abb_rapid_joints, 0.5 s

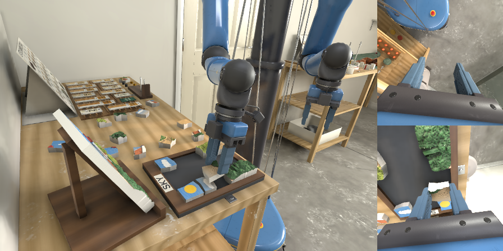R joints -27 26 75 -8 -93 59, 581 3 70, 19 -5 -98, 54 84 6, 38. L joints 8 -34 143 0 -109 -9, 219 236 91, 0 0 -100, 0 100 0, 60. Torso joints 766. Base. Camera 1062 122 416, -83 -35 -44, -41 91 5
T_ROB_R: MoveAbsJ [-26.7,26.5,74.9,-7.6,-92.9,58.7], vmax, fine, tool0;
T_ROB_R: g_MoveTo 38.2;
T_ROB_L: MoveAbsJ [8.4,-34.1,142.6,0.1,-108.5,-8.6], vmax, fine, tool0;
T_ROB_L: g_MoveTo 59.8;
Set_torso [766.3];
Set_base [0.0,0.0,0.0];

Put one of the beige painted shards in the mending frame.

T_ROB_R: MoveAbsJ [-31.2,25.2,74.3,-17.9,-90.3,62.1], vmax, fine, tool0;
T_ROB_R: g_MoveTo 28.4;
T_ROB_L: MoveAbsJ [8.3,-34.1,142.5,0.1,-108.5,-8.5], vmax, fine, tool0;
